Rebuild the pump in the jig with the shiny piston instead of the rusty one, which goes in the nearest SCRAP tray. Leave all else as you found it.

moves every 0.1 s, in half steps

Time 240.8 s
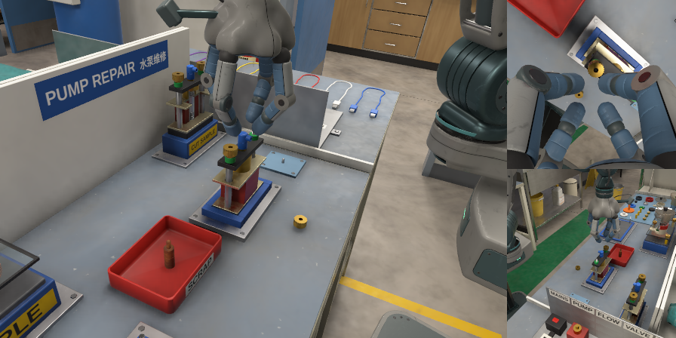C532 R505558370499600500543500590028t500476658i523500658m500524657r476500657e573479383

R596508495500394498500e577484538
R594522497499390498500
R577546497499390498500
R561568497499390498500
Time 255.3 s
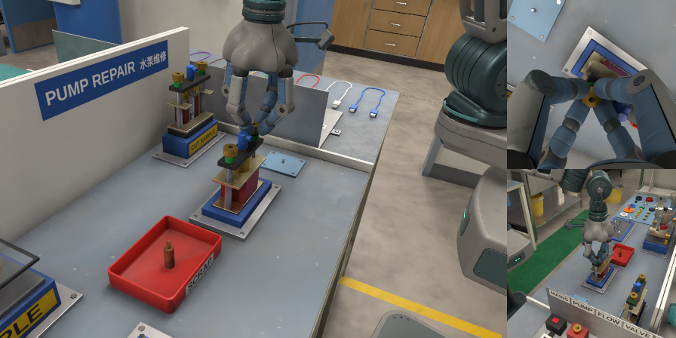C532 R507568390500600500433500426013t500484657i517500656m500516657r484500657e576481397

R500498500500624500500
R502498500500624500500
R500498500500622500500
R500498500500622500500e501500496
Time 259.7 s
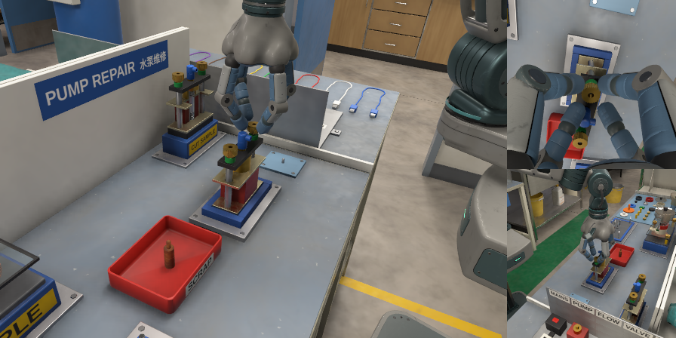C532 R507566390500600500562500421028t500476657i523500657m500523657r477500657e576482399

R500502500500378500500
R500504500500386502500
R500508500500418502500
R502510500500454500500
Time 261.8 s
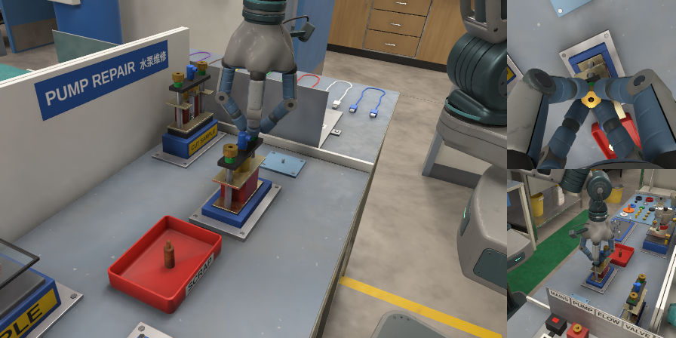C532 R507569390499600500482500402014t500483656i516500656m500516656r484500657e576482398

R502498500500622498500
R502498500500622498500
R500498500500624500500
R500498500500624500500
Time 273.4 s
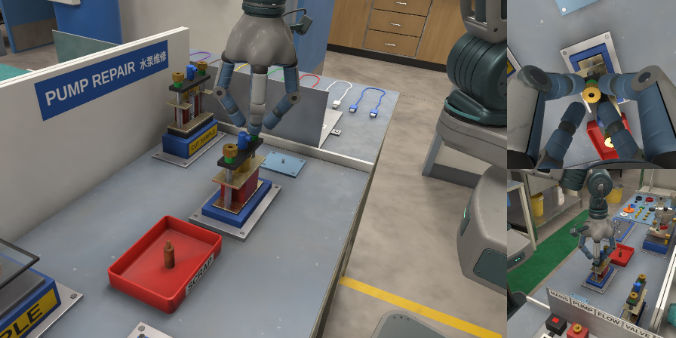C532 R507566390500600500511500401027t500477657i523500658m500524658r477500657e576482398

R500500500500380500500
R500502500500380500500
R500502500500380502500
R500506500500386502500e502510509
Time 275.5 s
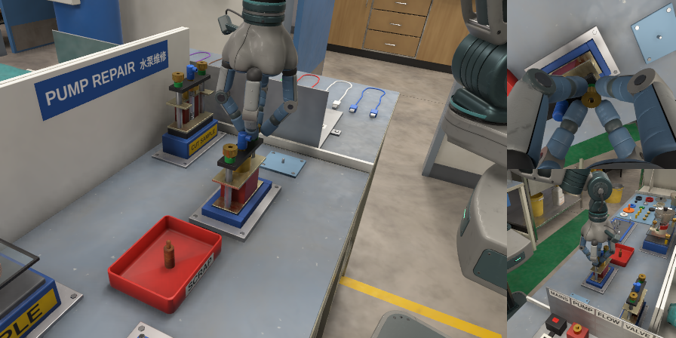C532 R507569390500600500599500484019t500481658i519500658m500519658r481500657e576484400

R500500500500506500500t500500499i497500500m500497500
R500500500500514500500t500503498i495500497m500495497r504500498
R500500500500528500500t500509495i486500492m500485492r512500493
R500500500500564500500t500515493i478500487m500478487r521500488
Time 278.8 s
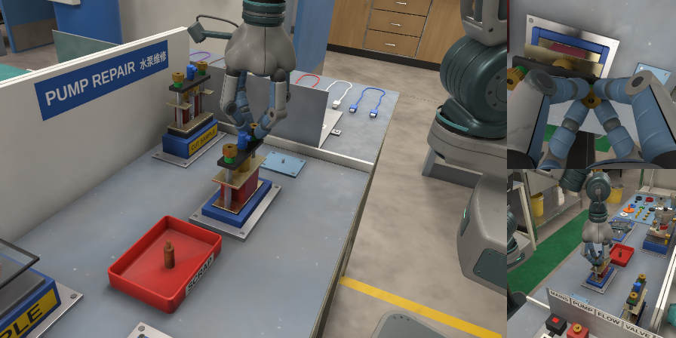C532 R507569390500600500581500559014t500484656i516500657m500517657r483500657e575479390

Rt500498500i502500500m500502500r498500500
Rt500496500i504500500m500504500r496500500
Ri504500499m500503499
hold
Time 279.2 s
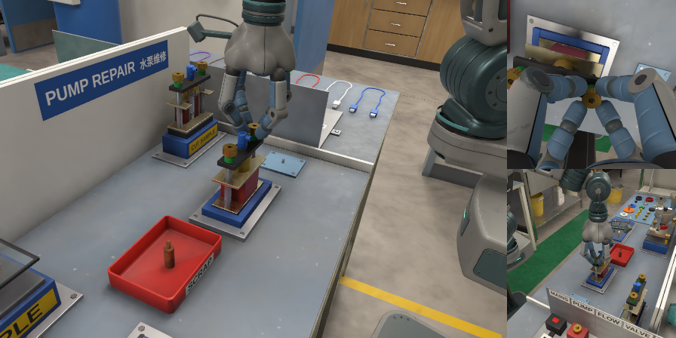C532 R507569390499600500581501558022t500480657i520500657m500521658r479500657e575479390

Rt500498500i503500500m500503500
Rr499500500
Rt500498500r498500500
Rt500499501i501500501
R502494500t500499501
R502482500
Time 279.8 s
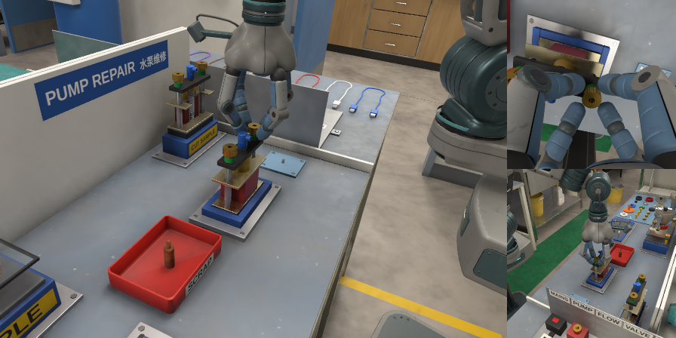C532 R507569390500600500581501558027t500477658i523500658m500523658r477500657e575479390

R500472500
R500468500
R500470500
R500478500
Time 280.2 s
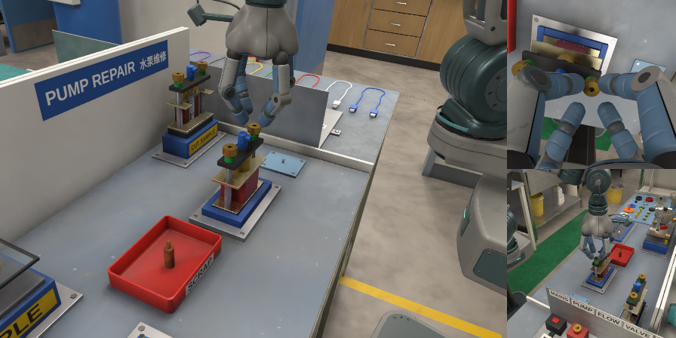C532 R507563390499600500581501558028t500477658i523500658m500524658r476500657e577478390

R500488500
R500496500
R500498500
hold
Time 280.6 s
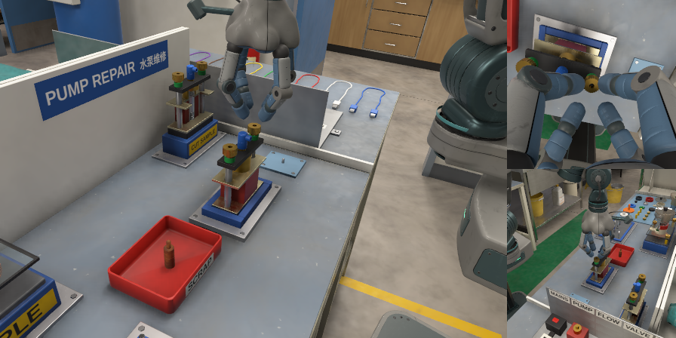C532 R507561390500600500581501558028t500477658i523500658m500524658r476500657e577478390

hold
R500488500t500488500i512500500m500511500r489500501
R500472498t500476500i524500500m500523500r477500501
R505450489t500467500i533500500m500533500r467500500
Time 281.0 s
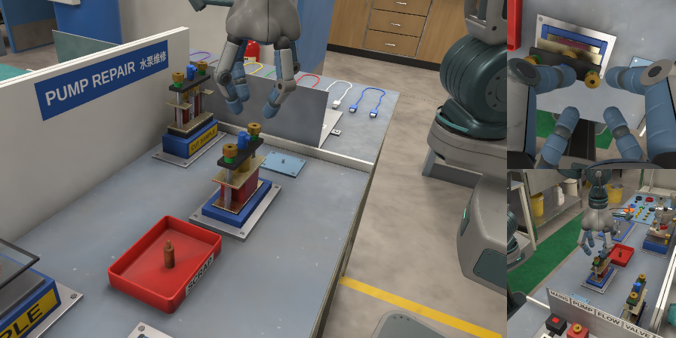C532 R507557390499600500581501558060t500459658i539500658m500538658r461500658e578478389

R508436477t500471499i531500499m500531499r469500499
R513438464t500482499
R515452454
R515464454500500498500i504500500m500504500r496500500
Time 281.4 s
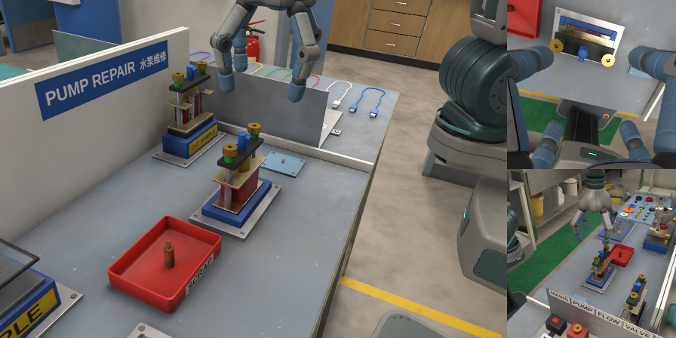C532 R510545382499600500581501558108t500436657i564500657m500563657r437500657e582477387

R512474462
R509482473
R506488483
hold
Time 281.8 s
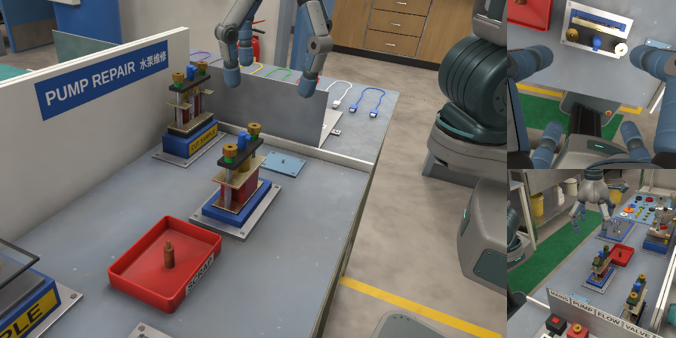C532 R512541377500600500581500558110t500435657i565500658m500564657r435500657e584476384

hold
hold
R500500500
hold
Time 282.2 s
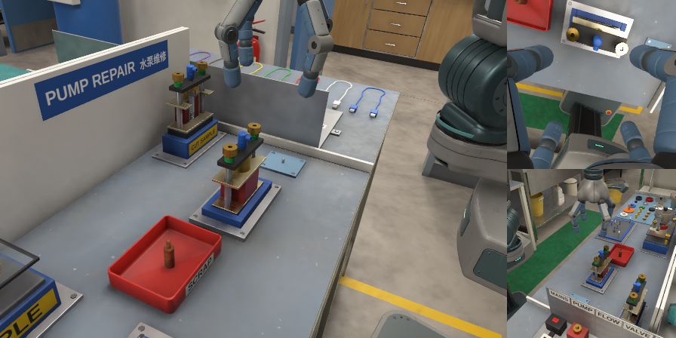C532 R512542377500600500581500558110t500435657i565500658m500564657r435500657e584476384

hold
hold
hold
hold
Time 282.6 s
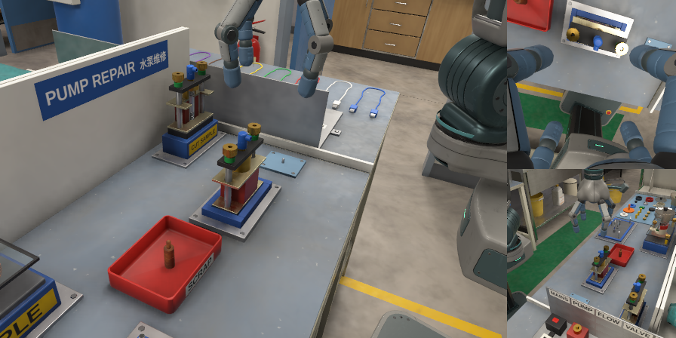C532 R512542377500600500581500558110t500435657i565500658m500564657r435500657e584476384

done
